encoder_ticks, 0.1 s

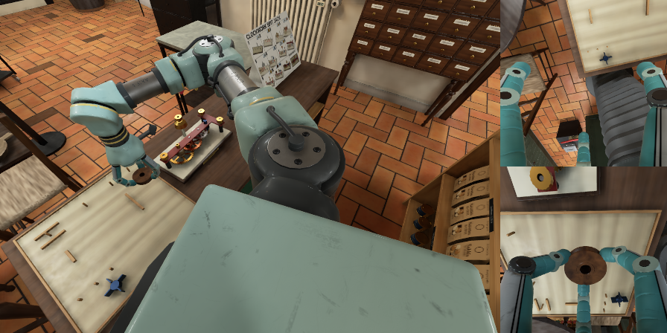R joints 83 55 -93 107 -127 99 69, 470 -297 147, 0 1 -100, -68 73 0, 46, tips 0 -28 146, 28 16 146, -29 17 146. L joints 112 20 -93 91 -107 115 -56, 488 56 375, 0 0 -100, 0 -100 0, 142, tips 0 82 147, 71 -41 147, -71 -41 147. Torso joints 387. Base. Head -71 53. Camera 51 -72 653, 19 -57 -80, -95 -33 0
2997,2672,991,3266,606,3178,2834,46,0,-28,146,28,16,146,-29,17,146,3325,2271,987,3085,827,3357,1405,142,0,82,147,71,-41,147,-71,-41,147,387,0,0,2048,1240,2651

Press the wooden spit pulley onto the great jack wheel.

3001,2631,988,3242,605,3182,2821,31,0,-12,140,7,4,137,-8,5,137,3325,2272,988,3086,827,3357,1406,142,0,82,147,71,-41,147,-71,-41,147,387,0,1,2028,1241,2651
